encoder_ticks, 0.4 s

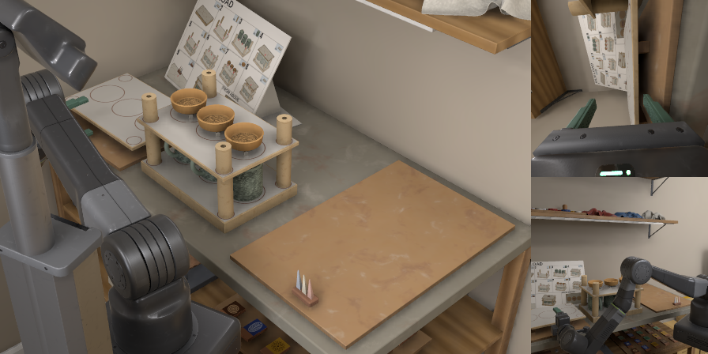R joints -65 81 57 -95 85 48, 550 545 76, 95 -31 0, 0 0 -100, 85. Torso joints 498. Base. Camera -771 -671 1142, 72 38 -58, 47 -88 1
1308,2972,2691,964,3017,2592,85,498,0,0,2048

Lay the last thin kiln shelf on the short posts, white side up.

1377,2988,2643,924,2966,2569,85,498,0,0,2048
